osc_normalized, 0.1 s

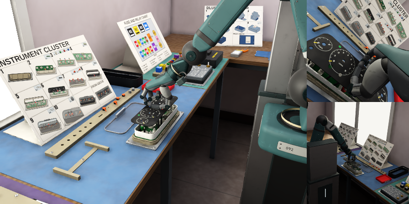R 77 -447 82, 0 -3 -100, 1 -100 3, 15, tips 18 26 107, 17 66 108, 6 45 63. Base. Camera 857 -103 514, -82 -37 -43, -41 91 -1

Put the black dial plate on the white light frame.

[0.000, 0.000, 0.000, 0.000, 0.000, 0.000, 1.00, 0.000, 0.000, 0.000, 0.000, 0.000, 0.000, 0.000, 0.000, 0.000, -0.055, 0.000, 0.000]
